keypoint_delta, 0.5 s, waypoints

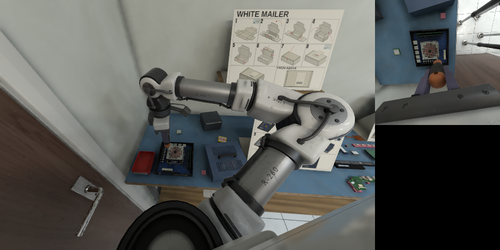R -86 385 323, 1 100 0, 11 0 -99, 31. Base. Head -16 45. Camera 621, 0 71 71, 100 0 0

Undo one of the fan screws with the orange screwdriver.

R496488499501500490499500509 B500500500 E500500
